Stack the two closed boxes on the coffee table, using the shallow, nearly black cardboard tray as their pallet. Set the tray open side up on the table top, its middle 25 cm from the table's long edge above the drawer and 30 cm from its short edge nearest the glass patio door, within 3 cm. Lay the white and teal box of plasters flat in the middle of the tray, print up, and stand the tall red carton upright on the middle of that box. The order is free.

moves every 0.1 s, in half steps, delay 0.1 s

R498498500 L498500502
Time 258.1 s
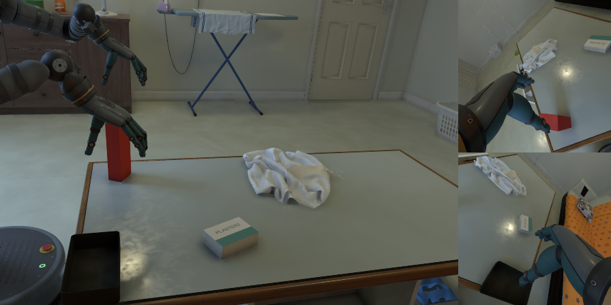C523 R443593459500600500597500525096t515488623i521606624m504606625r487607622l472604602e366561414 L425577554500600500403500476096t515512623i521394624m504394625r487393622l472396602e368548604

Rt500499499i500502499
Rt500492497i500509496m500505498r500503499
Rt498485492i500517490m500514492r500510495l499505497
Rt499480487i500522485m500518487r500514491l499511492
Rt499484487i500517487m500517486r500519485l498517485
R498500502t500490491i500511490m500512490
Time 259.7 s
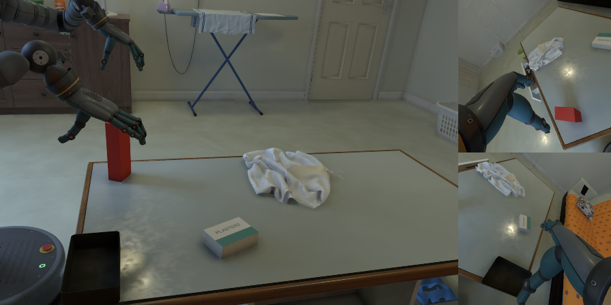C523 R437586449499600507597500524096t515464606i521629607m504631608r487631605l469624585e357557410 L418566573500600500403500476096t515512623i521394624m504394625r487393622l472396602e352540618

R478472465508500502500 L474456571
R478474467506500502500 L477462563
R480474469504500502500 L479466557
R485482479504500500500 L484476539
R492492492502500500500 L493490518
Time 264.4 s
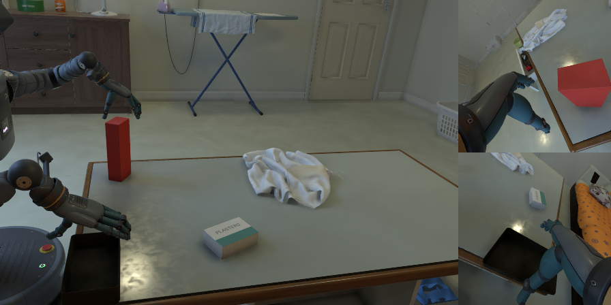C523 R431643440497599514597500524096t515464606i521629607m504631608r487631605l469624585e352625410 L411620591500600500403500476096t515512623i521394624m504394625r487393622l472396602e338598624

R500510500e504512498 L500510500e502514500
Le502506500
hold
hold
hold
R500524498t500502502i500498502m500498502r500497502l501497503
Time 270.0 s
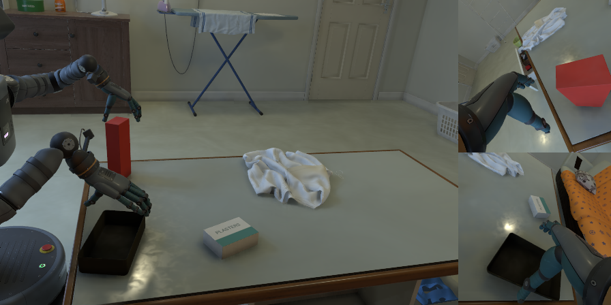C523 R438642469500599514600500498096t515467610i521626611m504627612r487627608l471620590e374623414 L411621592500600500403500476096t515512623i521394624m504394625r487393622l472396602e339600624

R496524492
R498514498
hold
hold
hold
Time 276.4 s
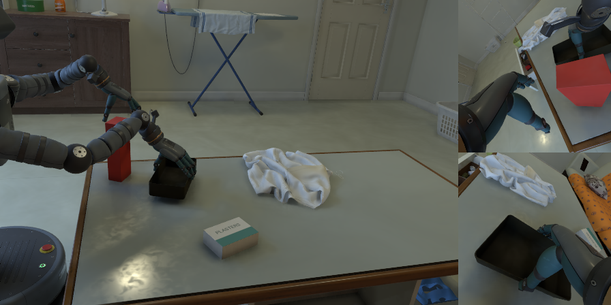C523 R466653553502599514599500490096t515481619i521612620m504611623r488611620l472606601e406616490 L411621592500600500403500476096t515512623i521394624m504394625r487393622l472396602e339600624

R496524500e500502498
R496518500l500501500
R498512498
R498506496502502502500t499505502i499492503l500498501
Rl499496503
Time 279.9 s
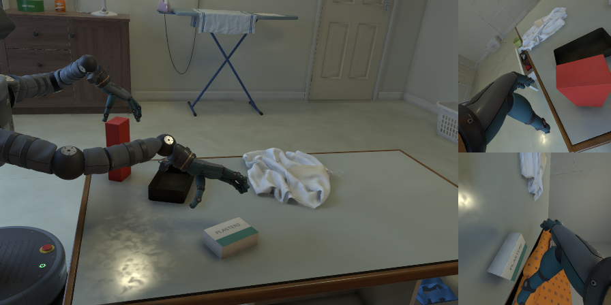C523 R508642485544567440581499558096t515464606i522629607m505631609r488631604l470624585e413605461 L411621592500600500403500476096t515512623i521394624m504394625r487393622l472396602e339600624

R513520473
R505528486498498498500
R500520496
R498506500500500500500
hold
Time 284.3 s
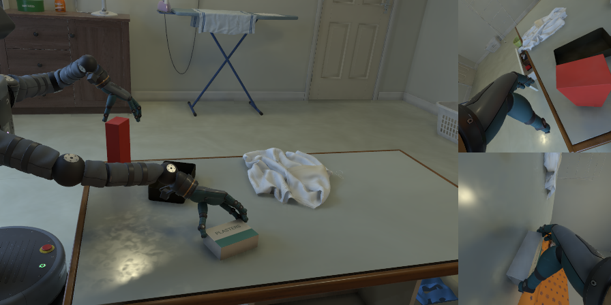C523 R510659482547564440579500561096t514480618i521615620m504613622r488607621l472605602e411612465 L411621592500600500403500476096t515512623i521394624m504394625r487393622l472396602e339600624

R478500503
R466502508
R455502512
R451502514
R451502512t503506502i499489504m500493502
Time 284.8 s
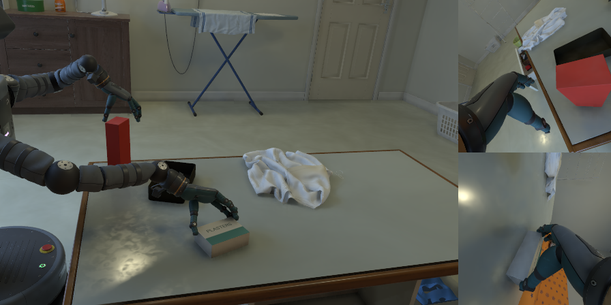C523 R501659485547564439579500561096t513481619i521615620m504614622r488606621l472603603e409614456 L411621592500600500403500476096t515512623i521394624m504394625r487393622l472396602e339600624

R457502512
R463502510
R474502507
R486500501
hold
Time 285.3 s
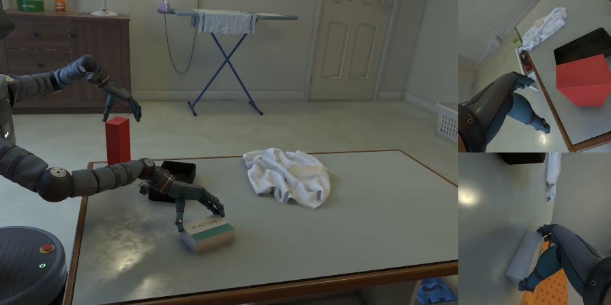C523 R493659487547564439579500561096t515481619i521614620m504613622r488606621l472603603e408615451 L411621592500600500403500476096t515512623i521394624m504394625r487393622l472396602e339600624

R498502500
hold
R498500500t500503501i500495502m500497501
R498498500t500501500i501500500m501500500
R500496500t500499499i500501499m500501499r500501500l500501500
R500494500t500498499i500501499m500502499r500502499l500502499
R500494500t499498499i499502499m500502499r500503499l500503498
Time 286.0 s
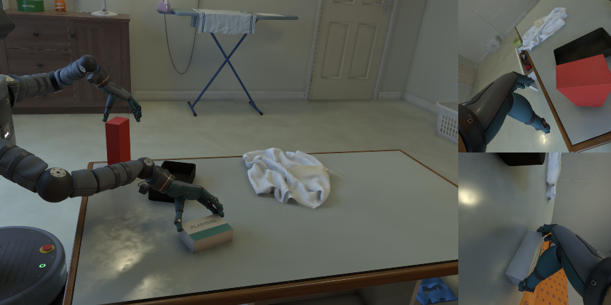C523 R493659487546565439579500561096t515479618i521616619m504615622r488607621l472603603e408615451 L411621592500600500403500476096t515512623i521394624m504394625r487393622l472396602e339600624

R498492498t504497498i500503498m500503498r500504498l500504497
R498484498t501493496i500507494m500508493r500512493l500510493e504488498
R498472500t497488491i500511490m500513489r500520486l498518484
R500462498506500504500t498490492i500509492
R502458496519502515500
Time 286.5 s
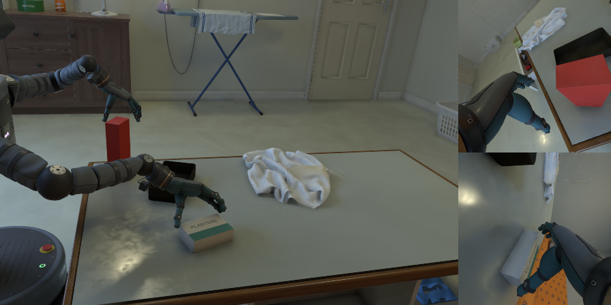C523 R492654487546565440579500561096t514468611i521626611m504626613r488624611l472616593e409612450 L411621592500600500403500476096t515512623i521394624m504394625r487393622l472396602e339600624

R502460494527504521500l498506494
R502466492531504522500t501500499l499504496
R504468490531504522500
R507470488531504522500l500501499
R509474484531502522500
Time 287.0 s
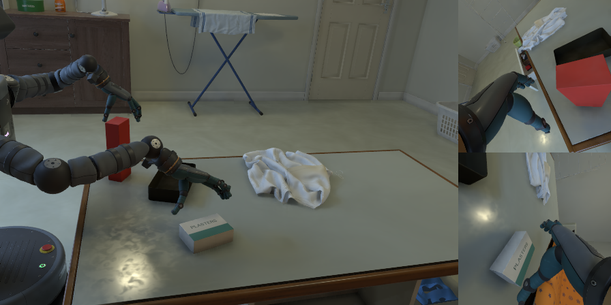C523 R493645486530586459581500558096t515465607i521629608m504629610r488629606l470623586e410605447 L411621592500600500403500476096t515512623i521394624m504394625r487393622l472396602e339600624

R511484475529502521500
R511502477523502517500
R507522484514502509500
R502526492
hold
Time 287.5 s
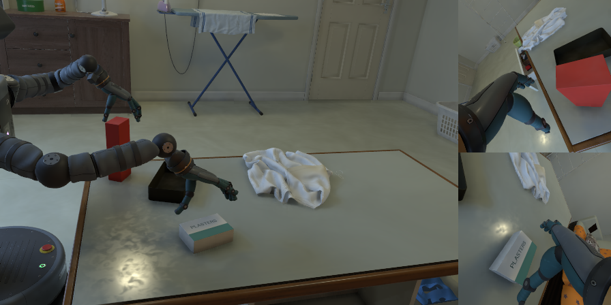C523 R496646481515596477582500557096t515465607i521629608m504629610r488629606l470624585e410605448 L411621592500600500403500476096t515512623i521394624m504394625r487393622l472396602e339600624

R498502500500500500500
hold
hold
hold
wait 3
R498520500500504500500i500499501m500499501r500499501l500499501
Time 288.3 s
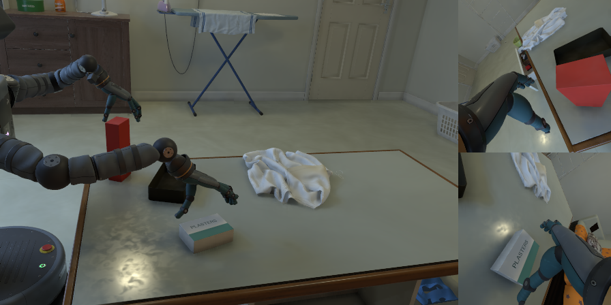C523 R496647482515596477582500557096t515465607i521629608m504629610r488629606l470624585e410605449 L411621592500600500403500476096t515512623i521394624m504394625r487393622l472396602e339600624

R498542502500506500500t500502502i500497502m500498501
R498546502500504498500t500499500i500499501
R500534500500502498500t500503502i500498501m500498501
R498528498t500500501i501500500m500499500
R498524500i501500500
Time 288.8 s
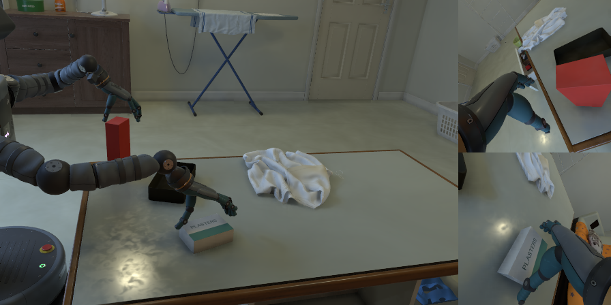C523 R496657482515596477584500554096t515467609i521626610m504627611r488628607l470623586e409609450 L411621592500600500403500476096t515512623i521394624m504394625r487393622l472396602e339600624

R498514500i500501500m500501500
Rm500501500
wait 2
Rt500503502i500496503m500497502r500496503l500500501
Rt500509506i500490507m500491507r500490507l502495506
Rt500513508i500487509m500488509r500487509l502491510
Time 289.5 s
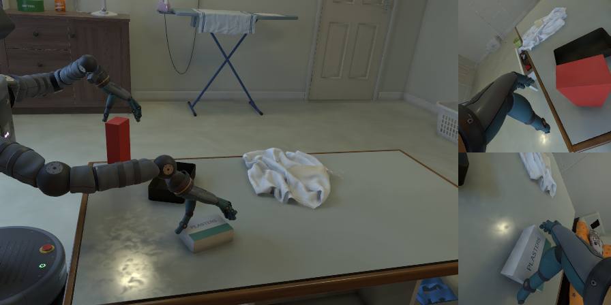C523 R496659482515596477584500554096t515469612i521623613m504624613r488624610l470622587e409610450 L411621592500600500403500476096t515512623i521394624m504394625r487393622l472396602e339600624

R498500498i500488508m500488508r500488508l502489510
Rt500502503i500493505m500488508r500489507l501489509
Rt500495497i500499500m500502499r500498502l500496503
Rt500500499i500498500m500503497
Rt500506502i500497500m500503496r500503498
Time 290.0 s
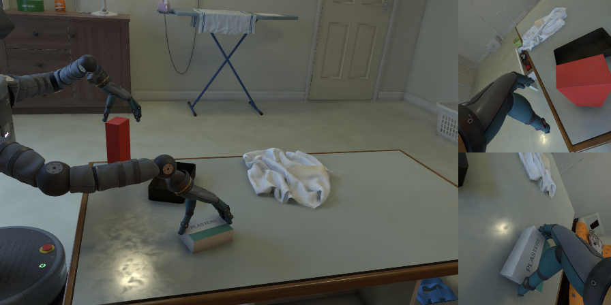C523 R496659482515596477584500554096t515472614i521615618m504616620r488613618l472610598e409610450 L411621592500600500403500476096t515512623i521394624m504394625r487393622l472396602e339600624

Rt500506502m500499499r500499500
R498498500t500507504i500493504m500494503r500497501l500498502
Rt500506502i500491504r500497501l500496503
Rt500506503i500490505m500495503
Rt499507502i500489504m500495502r500498501l500496503
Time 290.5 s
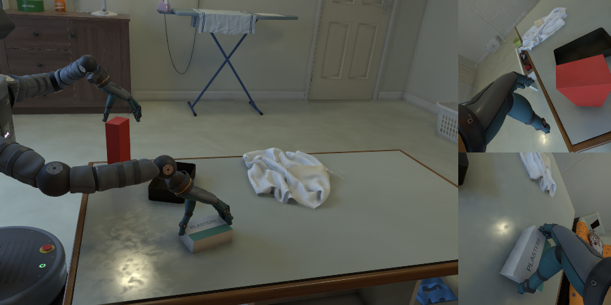C523 R496659482515596477584500554096t516478617i521614619m504614621r488613618l472607600e409610450 L411621592500600500403500476096t515512623i521394624m504394625r487393622l472396602e339600624

R498496500i500489505
R498478500r500498501
R496454500
R492436510500492500500
R487428521500482500500m500497501r500497501e506466494
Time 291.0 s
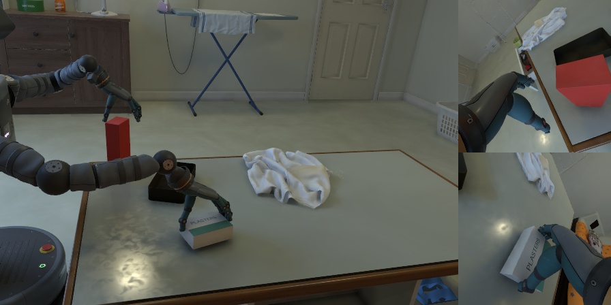C523 R495653482515596477584500555096t516479618i521614620m504613622r488612619l472604602e410607449 L411621592500600500403500476096t515512623i521394624m504394625r487393622l472396602e339600624

R476432547500476500500
R462446570500472500500
R456464586500468500500
R453480592500466500500t497504502i499489504
R451492596500464500500
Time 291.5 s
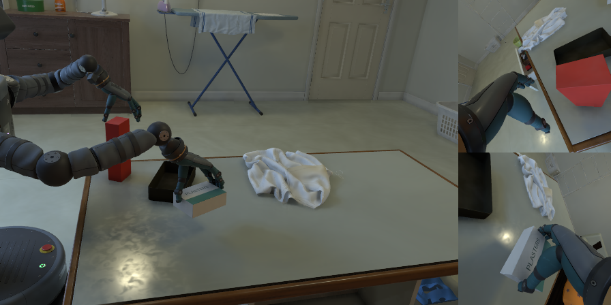C523 R487638500521596481566500575096t516479618i521614620m504613622r488612619l472604602e411603451 L411621592500600500403500476096t515512623i521394624m504394625r487393622l472396602e339600624

R451498596500464502500
R451498596500464502500
R451496596502464500500
R451496594502464500500e506498546
R453498592500466500500e505494554
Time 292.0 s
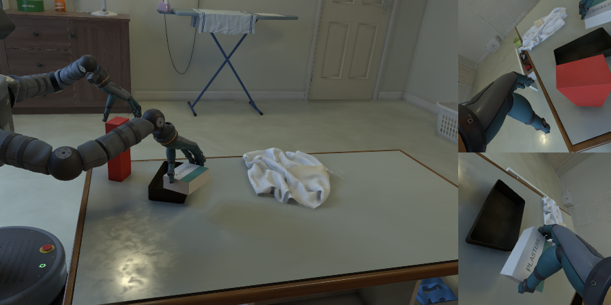C523 R474637527526596490536500593096t514478618i521614620m504612622r488612619l472604602e413604462 L411621592500600500403500476096t515512623i521394624m504394625r487393622l472396602e339600624

R458498586500472500500t499505501r500497501e503496558
R460500576502476500500e501498552
R467500562502480500500
R476502549500486500500
R483516529500492500500
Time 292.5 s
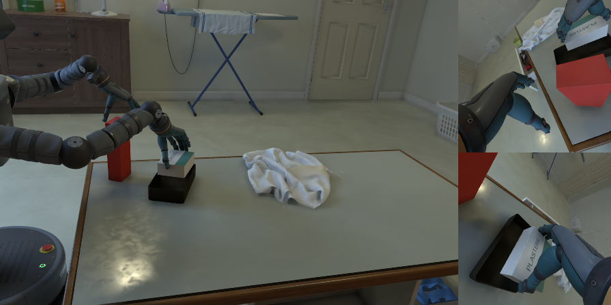C523 R464637549527596496513500599096t515478617i521614620m504612622r488612619l472604602e413603475 L411621592500600500403500476096t515512623i521394624m504394625r487393622l472396602e339600624

R491528514
R496520502
R498506500502500500500
hold
R498498498
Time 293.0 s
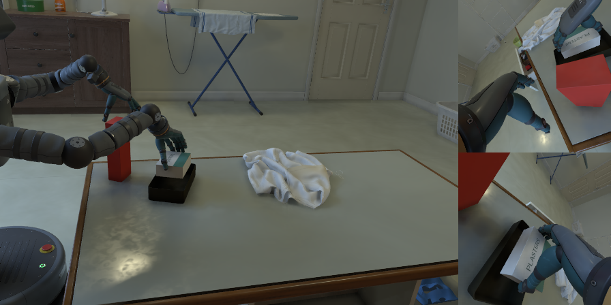C523 R462642553527596497510500599096t515478617i521614620m504612622r488612619l472604602e413605476 L411621592500600500403500476096t515512623i521394624m504394625r487393622l472396602e339600624

R498500498
R498514494
R496528494502498500500t499504501i500489504m500498500r500496501
R496540494
R498544496502498502500
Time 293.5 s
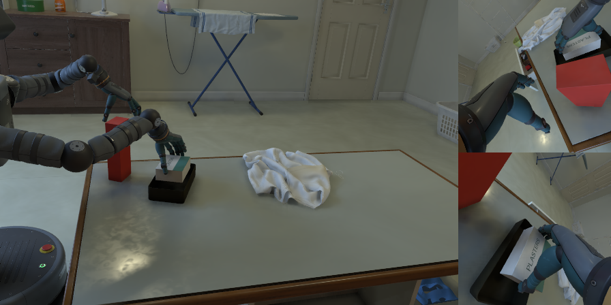C523 R462648552527596498510499600096t515478617i521614620m504612622r488611619l472604602e412609475 L411621592500600500403500476096t515512623i521394624m504394625r487393622l472396602e339600624

R498540498502498502500
R498534500502498500500
R498530498502498500500
R500522498
R500510498
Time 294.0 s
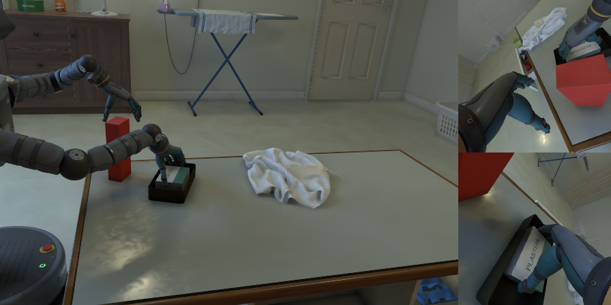C523 R462657552526597500508498600096t515478618i521614620m504612622r488611619l472604602e411613475 L411621592500600500403500476096t515512623i521394624m504394625r487393622l472396602e339600624

hold
hold
Rt500502501i500495502m500499500r500498501 Lt500495501i500505501m500506500r500506500l500504502
R498496498t499500500i500500501m500500501r500500501 Lt500489501i500511501m500511500r500511500l500508504
R498494498t499499499i500501499m500501499r500501499l500501499 Lt500489501i500512501m500512500r500512500
R498492498t499498499i500500499m500502498r500501499l500502499 Lt500494500i500505500m500505500r500505500l500505502
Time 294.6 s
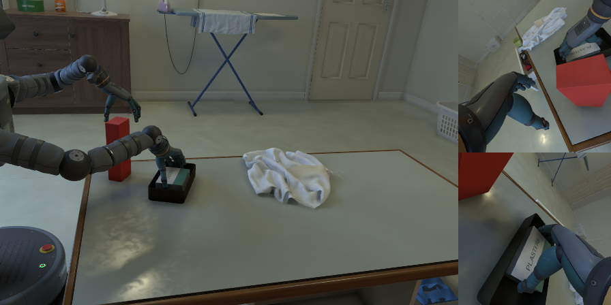C523 R462657552526597500508498600096t516477617i521617619m504614622r487613619l472604602e411613475 L411621592500600500403500476083t515502624i521405626m504404625r488403622l472402606e339600624

R498492498t500498498i500502498m500502498r500502498l500503498 Lt500496500i500504500m500505500r500505500l501504502
R498492498t497498498i500505496m500503498r500503498l500503498 Lt500491501i500504500m500502500r500503500
R498480498t497492494i500506493m500509494r500511492l500511491 Lt500498500i500501500r500502500
R498464496t500490492i500512489m500511492l498515487 L498494498t500494500i500502500m500502500r500501500
R491448488t502494495i500508491r500509493 L498476496t500503500i500499500m500501500
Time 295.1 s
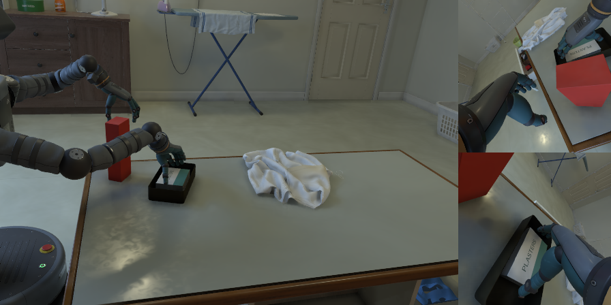C523 R462652552526597500508498600096t513468611i521621614m504623615r487622612l472616593e411611475 L411621592500600500403500476072t515495625i521409626m504408625r488408622l473406608e339600624

R483436475i500505495r500506496l499506493 L501458488500502500500t500502500
R470438450t501501501 L502454466500514496500i500499500
R457448430e500486418 L503456444500526492500
R448460417i500500501 L503458436501532490500
R446472411l499503497 L503460438501534490500
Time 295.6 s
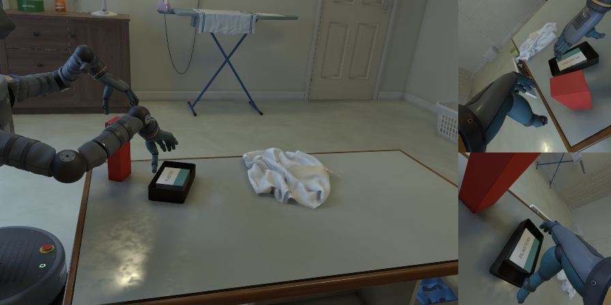C523 R453637537527596500508497600096t515467610i521627610m504627612r487628608l471620590e411607456 L412609581505600500400505492074t515497625i521409626m504409625r488408622l473406608e346597622

R444478411 L503462440501536490500
R446478413 L503462440501534490500
R452480419 L503466444499530490500
R456482428 L502474452498524492500
R459484438 L502498468500514496500
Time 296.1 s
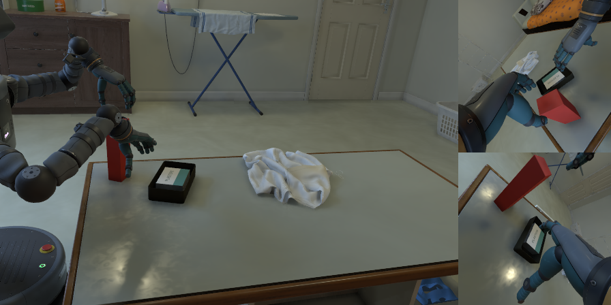C523 R439631514526596500508497600096t515467610i521626610m504627612r487628608l470623586e403606433 L414600566513599497403513522074t515497625i521409626m504409625r488408622l473406608e355595618

R467486446 L499520482
R482492469 L498518492
L498506498
R498500500
hold
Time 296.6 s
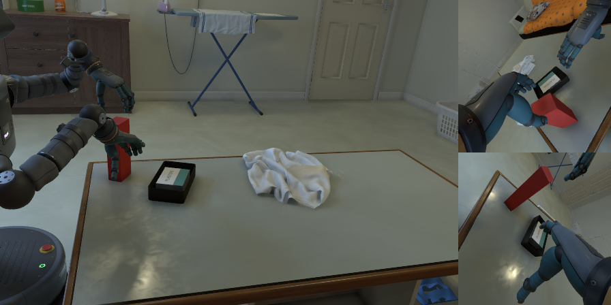C523 R435629507526597500508498600096t515467610i521626610m504627612r487628608l470623586e398605426 L414603563514599497404514524074t515497625i521409626m504409625r488408622l473406608e355597618

L498504502t500499500i500502500m500501500r500501500l500502501
L500524502t500498500i500501500
L500544502t500500499i500501500r500501500
L500548500t500498500i500501500m500501500
L500540500t500493500i500504500m500503500
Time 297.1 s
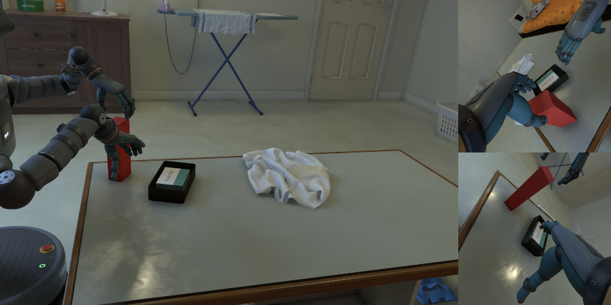C523 R435629507526597500508498600096t515467610i521626610m504627612r487628608l470623586e398605426 L414611564513599497404514524071t515496624i521410626m504410625r488409622l473408608e352601619

L498532500t499500500i500501500m500501500
L498526500t500502500i500499500
L498516500m500499500
hold
hold
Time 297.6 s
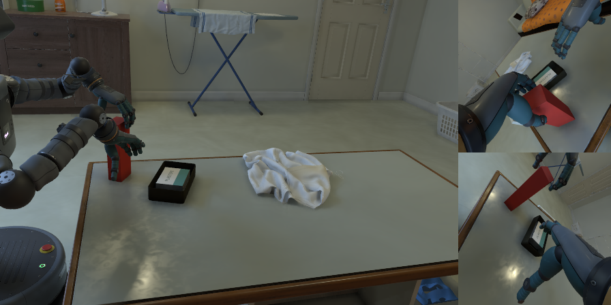C523 R435629507526597500508498600096t515467610i521626610m504627612r487628608l470623586e398605426 L414617564514599497404514524070t515496625i521410626m504410625r488409622l473408608e350604620

hold
hold
hold
L500498500
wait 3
Lt500495500i500505500m500506500r500506500l500505501
Lt500489500i500510500m500511500r500511500l500511501
Lt500489500i500511500m500512500r500512500l500512500
Lt500489500i500511500m500512500r500512500l500510500
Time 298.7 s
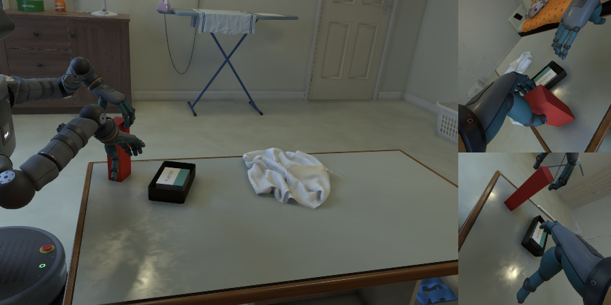C523 R435629507526597500508498600096t515467610i521626610m504627612r487628608l470623586e398605426 L414617564514599497404514524056t515489625i521418626m504418625r488417622l473417610e350604620

Lt500490500i500511500m500507500r500510500l500504500
Lt500503500i500502500m500499500r500501500l500505500
Lt500497499m500500499r500501500
Lt500492499i500501499m500501499
Ll500499500
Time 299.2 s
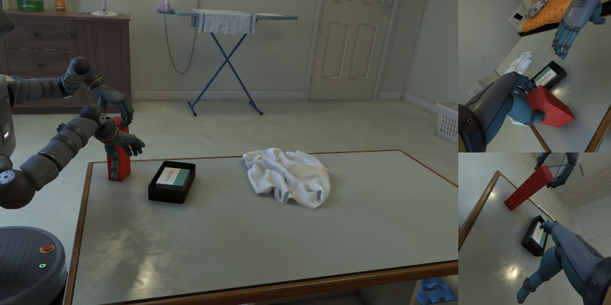C523 R435629507526597500508498600096t515467610i521626610m504627612r487628608l470623586e398605426 L414617564513599497404514524048t516487625i521424626m504424625r488425622l472426609e350604620

Lt499491499i500504499m500503500
hold
Lr500502500
hold
L498486500t499493499i500504500
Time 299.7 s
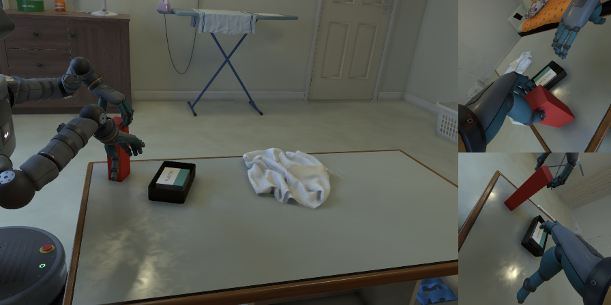C523 R435629507526597500508498600096t515467610i521626610m504627612r487628608l470623586e398605426 L414617564513599497404514524046t516485624i521424625m504424625r487425622l472424609e350604620

L498464498
L510446497
L526438491500498500500
L549440484500496500500
L575450478500494500500
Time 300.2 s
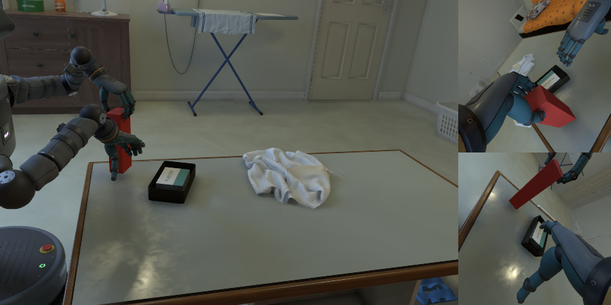C523 R435629507526597500508498600096t515467610i521626610m504627612r487628608l470623586e398605426 L420603562513599497404514522046t515486624i521424626m504425625r487425622l472424609e361597615

L591460475500492500500
L595464473500492498500
L595464473500492498500
L597466473500492498500
L595472475500492498500
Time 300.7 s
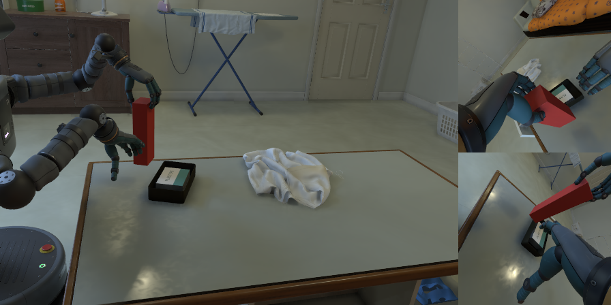C523 R435629507526597500508498600096t515467610i521626610m504627612r487628608l470623586e398605426 L447593554512599498402513515046t515486624i521424626m504425625r487425622l472424609e379587597

L587480476500492498500
L571496482500494496500
L551520487500496496500
L528536493
L512540499498498498500e500518506
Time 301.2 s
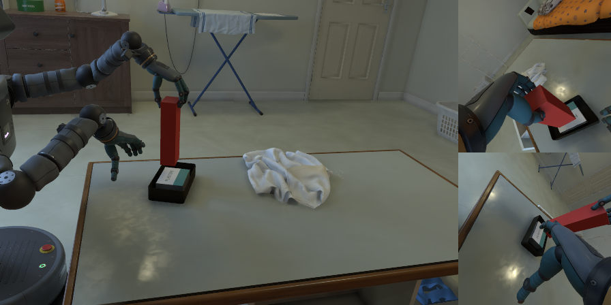C523 R435629507526597500508498600096t515467610i521626610m504627612r487628608l470623586e398605426 L464594549513599499401513511046t515486624i521424626m504425625r487425622l472424609e386584584

L502530502e498516510
hold
hold
hold
hold
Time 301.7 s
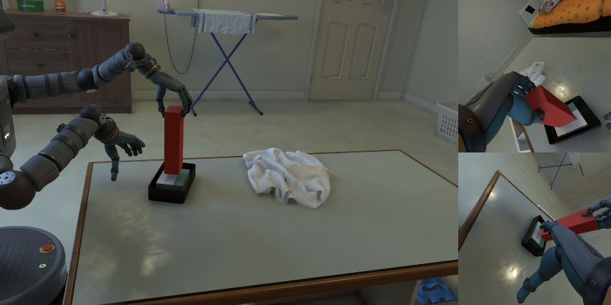C523 R435629507526597500508498600096t515467610i521626610m504627612r487628608l470623586e398605426 L465599549514599498401514510046t515486624i521424626m504425625r487425622l472424609e385586586

hold
hold
L496500502
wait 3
L496510502502500500500
L496520500504500498500
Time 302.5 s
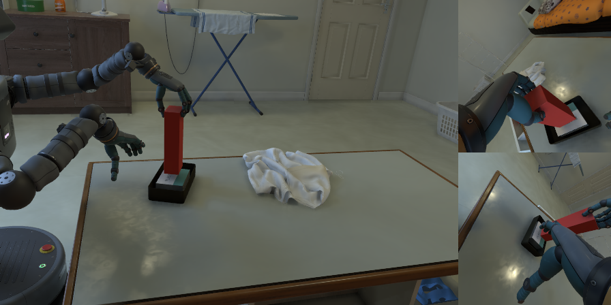C523 R435629507526597500508498600096t515467610i521626610m504627612r487628608l470623586e398605426 L465599549514599498402514510046t515486624i521424626m504425625r487425622l472424609e385587586

L496522500
L496518500
L498516502
L498516502
hold
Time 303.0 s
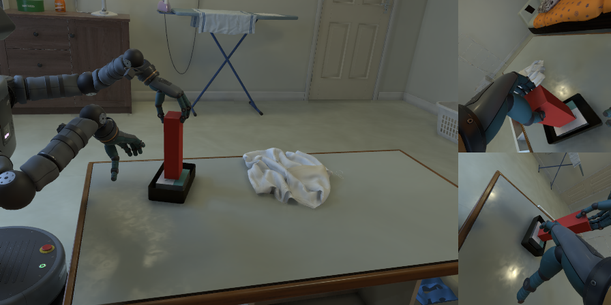C523 R435629507526597500508498600096t515467610i521626610m504627612r487628608l470623586e398605426 L465605549514599500402514511046t515486624i521424626m504425625r487425622l472424609e385590588

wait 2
Lt500496500i500501500m500501500
Lt499500500i500501500m500501500r500501500
Lt500501500i500499500m500499500r500499500l500499500
Lt500501500i500498500m500498500r500498500l500498500
Lt500502500i500497500m500497500r500497500l500497500
Lt500503500i500497500m500497500r500497500l500496500
Lt500508500i500491500m500490500r500489500l500488500
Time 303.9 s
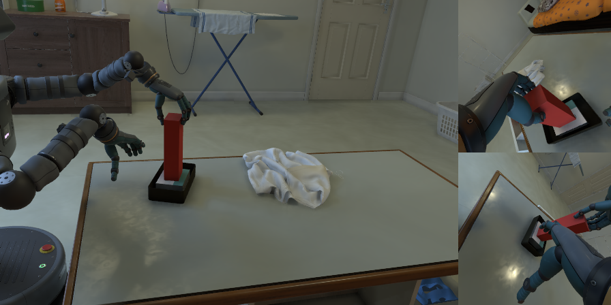C523 R435629507526597500508498600096t515467610i521626610m504627612r487628608l470623586e398605426 L465605549514599500402514511052t515489624i521421626m504422626r487422622l472421609e385590588

Lt500510500i500487500m500487500r500485500l500488499
Lt500507500r500488499
Lr500495499l500496498
hold
hold
L498488502
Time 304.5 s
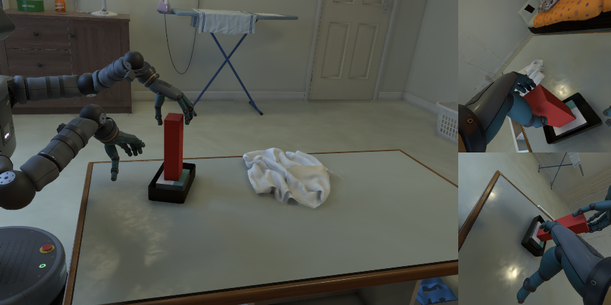C523 R435629507526597500508498600096t515467610i521626610m504627612r487628608l470623586e398605426 L465605549514599500402514511074t515498624i521408626m504409626r487408621l473411609e385590588

L498468500
L490450499
L478440501
L456442504
L428452504
